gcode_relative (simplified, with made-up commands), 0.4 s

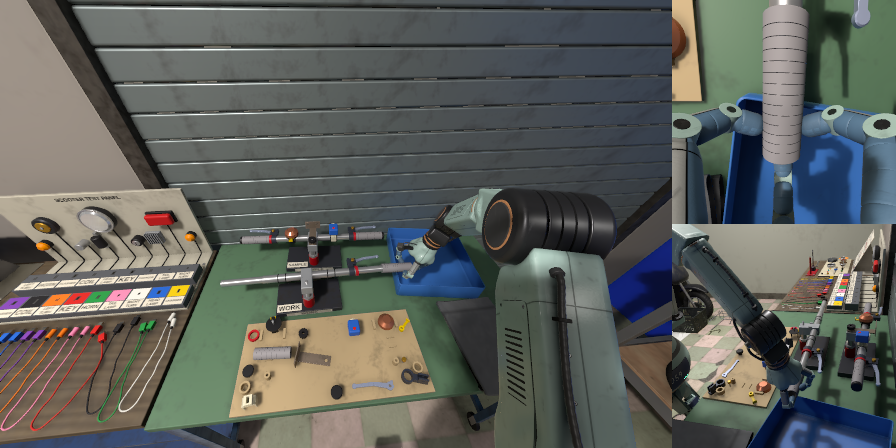R 568 -58 101, 10 32 -94, 92 -39 -3, 32, tips 0 -27 131, 20 12 132, -20 10 132. Base. Camera 58 207 740, 77 -2 -64, -3 -100 0

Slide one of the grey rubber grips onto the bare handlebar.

G91 G1 X4.1 Y5.1 Z1.1 A1.7 B-15.8 C-0.4 S16.8
M100 (thumb) 0.0 5.1 -4.0
M100 (index) -7.1 -4.0 -7.0
M100 (middle) 7.6 -3.1 -8.0
